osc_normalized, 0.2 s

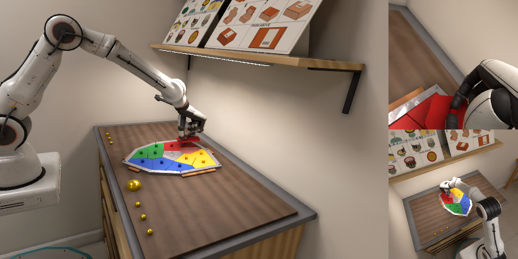R 745 55 59, 4 1 -100, 92 40 4, 2, tips 24 48 155, 26 79 156, 10 64 90, -15 61 80, -31 59 73. Base. Camera 254 -886 482, 46 83 -33, 89 -45 9

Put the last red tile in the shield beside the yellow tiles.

[-0.020, -0.113, -0.002, 0.006, 0.003, 0.286, 1.00, 0.000, 0.000, 0.000, 0.000, 0.000, 0.000, 0.000, 0.000, 0.000, 0.000, 0.000, 0.000, 0.000, 0.000, 0.000, 0.000, 0.000, 0.000]
